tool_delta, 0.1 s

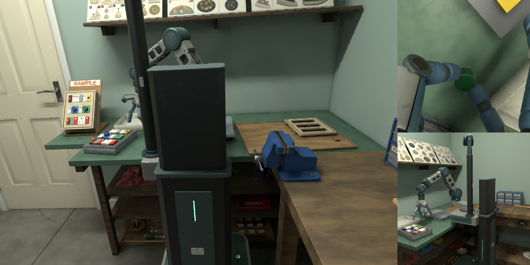R -316 434 1296, 1 100 0, 23 0 97, 20, tips 0 -18 156, 98 0 155, 0 21 157, -98 0 156. Base. Camera 539, -2 37 93, 100 6 0

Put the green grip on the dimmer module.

R547461500500501500485t500523486i501500500m500462473r500500500
